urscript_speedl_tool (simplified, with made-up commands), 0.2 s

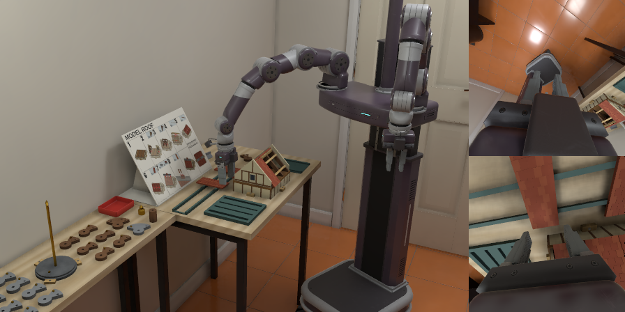R -27 897 1994, 5 100 -2, 45 0 89, 66. L 527 689 1625, 1 100 3, -99 1 15, 28. Base. Camera 948, 0 37 93, 100 0 0

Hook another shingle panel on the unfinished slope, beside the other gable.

right: speedl(in_tool([-0.006, 0.000, 0.001, 0.00, 0.00, 0.00]), a=5)
right: rq_move(76)
left: speedl(in_tool([0.000, 0.000, 0.000, 0.00, 0.00, 0.00]), a=5)
left: rq_move(178)
set_base([0.000, 0.000, 0.00])
